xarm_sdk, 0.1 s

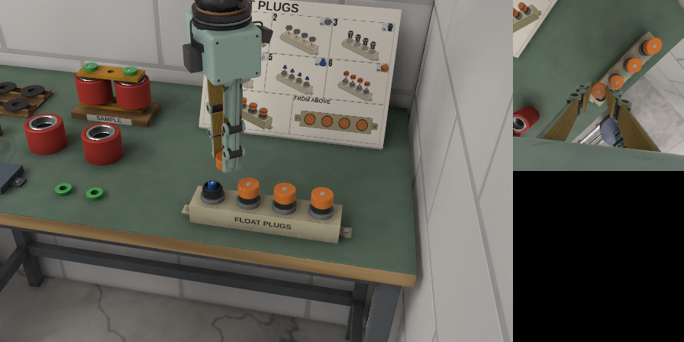R 719 -382 126, 2 -1 -100, -82 -57 -1, 37. Base. Camera -65 -571 661, 80 14 -58, 18 -98 2
arm.set_servo_cartesian([718.9, -381.9, 126.5, -179.5, -1.0, -55.0])
arm.set_gripper_position(178)
base.move(0.0, 0.0, 0.0)

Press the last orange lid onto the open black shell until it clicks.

arm.set_servo_cartesian([695.4, -364.9, 117.5, -180.0, 0.0, -55.0])
arm.set_gripper_position(125)
base.move(0.0, 0.1, 0.0)
